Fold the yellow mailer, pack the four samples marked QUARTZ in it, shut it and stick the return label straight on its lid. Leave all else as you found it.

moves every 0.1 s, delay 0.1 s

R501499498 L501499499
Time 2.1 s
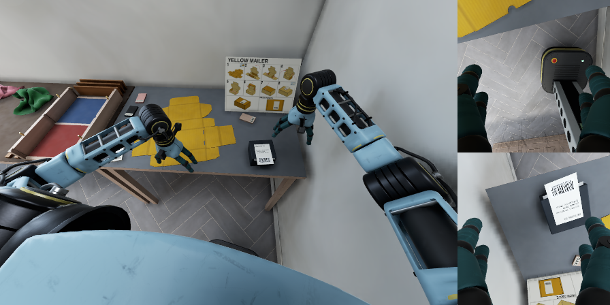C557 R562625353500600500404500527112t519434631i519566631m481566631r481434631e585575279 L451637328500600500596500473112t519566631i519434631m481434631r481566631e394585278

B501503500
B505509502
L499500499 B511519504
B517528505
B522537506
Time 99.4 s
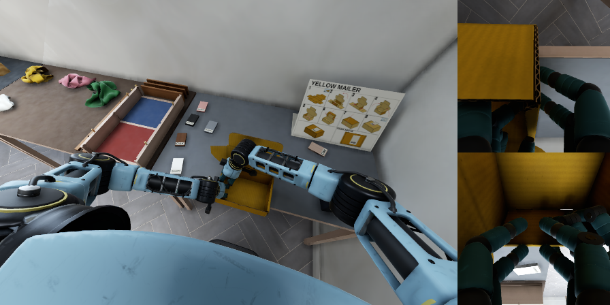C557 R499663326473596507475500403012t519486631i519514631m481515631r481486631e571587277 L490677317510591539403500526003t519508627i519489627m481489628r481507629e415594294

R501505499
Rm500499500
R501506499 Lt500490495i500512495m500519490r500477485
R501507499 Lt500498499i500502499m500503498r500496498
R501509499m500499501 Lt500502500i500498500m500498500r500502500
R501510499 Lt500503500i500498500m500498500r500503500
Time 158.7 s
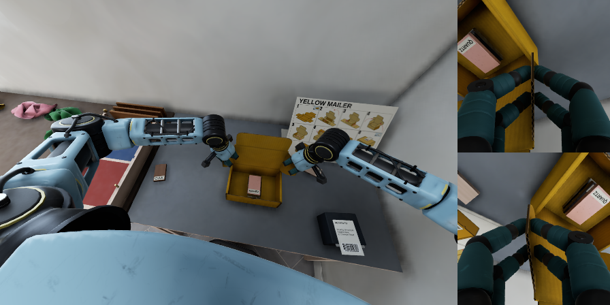C557 R561641326492597523407501464000t519489629i519502629m481505630r481493630e614575255 L500641334514597520420499560000t519505630i519492629m481493631r481506630e419578308

R487501494503530500500t500515493i500478485r500529481 L510500491503470498500
R487501493505529501500 L510501490505471498500
R487503492508528501500 L509502489507472497500
R488504490511525501500 L508504487510475496500
R489507488514521500500 L506506485513479496500
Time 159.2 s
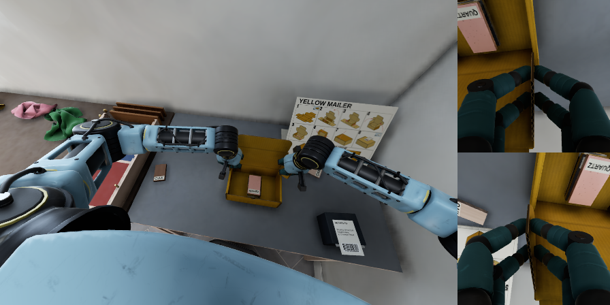C557 R557642324502596529400501503000t519489629i519502629m481506630r481493630e611578255 L503642331506596529403499524000t519505630i519492629m481493631r481506630e424581309

R491509486517515500500 L503508484517485495500
R494511484519510499500 L501511483519490495500
R495513483521505498500 L499512482521495496500
R497514483522502497500 L498514483522498496500
R498515485522500497500 L498515484522500497500
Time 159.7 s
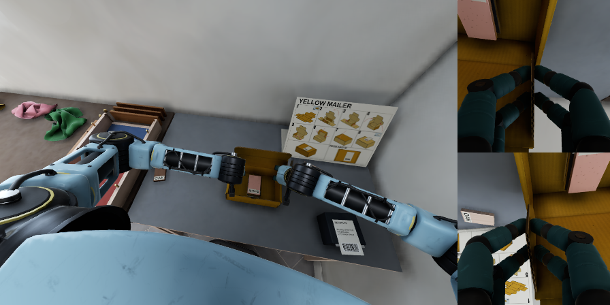C557 R554646318511584553403497525000t518489629i519502629m481506630r481493630e611586248 L505646325504584554400503503000t519505630i519492629m481493631r481506630e428590305

R498516486522498496500 L497516485522502497500
R499517487521498496500e498513482 L497516486522502498500
R499516488520497496500e496512485 L497516488520503498500
R499514490518497496500 L497514490518502499500
R500510493513498497500 L498510493513502499500
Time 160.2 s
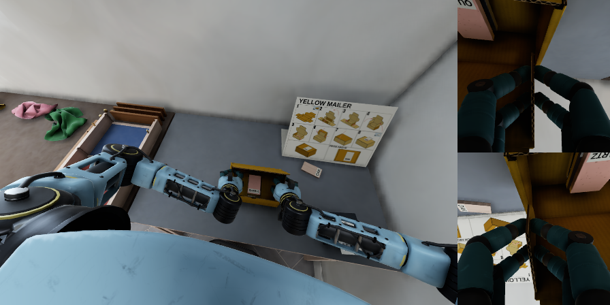C557 R553652314513565574402495522000t518489629i519502629m481506630r481493630e611591242 L504652321507565575400505506000t519505630i519492629m481493631r481506630e430596301

R499506495508499498500
hold
L500500498502500500500
hold
L500499499
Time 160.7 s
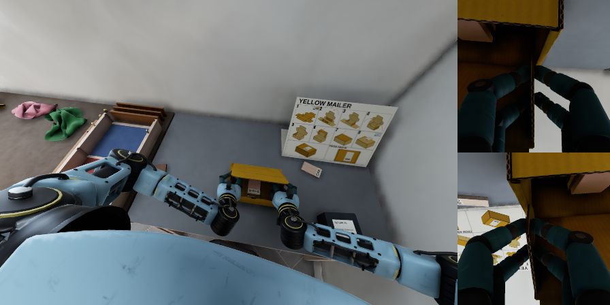C557 R553655312514556582402496519000t518489629i519502629m481506630r481493630e610593239 L504655319509556582400504508000t519505630i519492629m481493631r481506630e431598299

R500499499
Rt500512495i500483490m500478487r500523486
Rt500504498i500494497m500492496r500508496 Li500523486m500531478r500473482
Rt500499500i500501500m500501500r500499500
Rt500497500i500503500m500503500r500497500
Rt500495500i500505500m500505500r500495500
Rt500481501i500524501m500522500r500479500
Rt500470501i500536501m500533500r500469500
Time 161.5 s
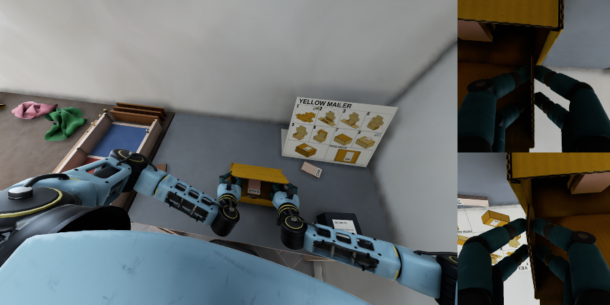C557 R553655312514556582402496519006t518484629i519506629m481510630r481488631e610593239 L504655319509556582400504508000t519505630i519492629m481493631r481506630e432598299

Rt500463501i500542501m500540500r500462500
Rt500465501i500542501m500540500r500461500
Rm500529500r500471500
Rt500487499i500519499m500518499r500482499
Ri500509499m500508499
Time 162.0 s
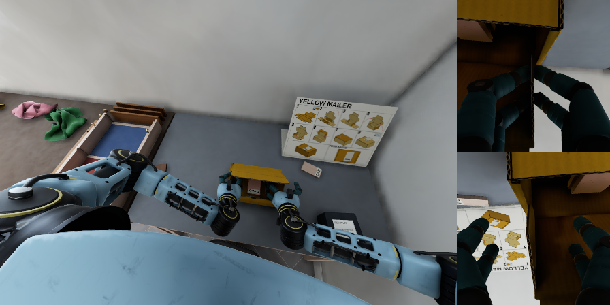C557 R553655312514556582402496519102t518439632i519557632m481558632r481442632e610593239 L504655319509556582400504508000t519505630i519492629m481493631r481506630e432598299

Rr500497499
Rt500499500
hold
R499499498
R499498496
R499492488
R500486478
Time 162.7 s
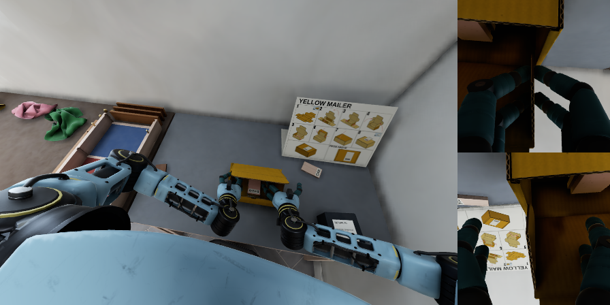C557 R553655311513556582402496519112t518434631i519566631m481566631r481434631e610593238 L504655319509556582400504508000t519505630i519492629m481493631r481506630e432598299

R508482471 Lt500485492i500523487m500531477
R520481468
R535484473499498499500
R545486479498496497500
R543486489494489494500
